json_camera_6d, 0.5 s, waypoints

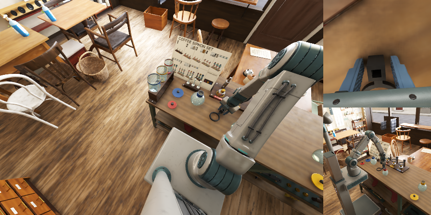R 463 27 821, 0 45 89, 56 74 -38, 42. Base. Camera 1520, 0 -45 -89
{"arm": {"position": [0.463, 0.027, 0.821], "rotation": [0.830, -0.499, 0.251, 0.558, 0.738, -0.379], "gripper": 0.042}, "base": [0.000, 0.000, 0.000]}

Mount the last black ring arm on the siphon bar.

{"arm": {"position": [0.463, 0.027, 0.821], "rotation": [0.830, -0.499, 0.249, 0.558, 0.739, -0.377], "gripper": 0.000}, "base": [0.000, 0.000, 0.000]}
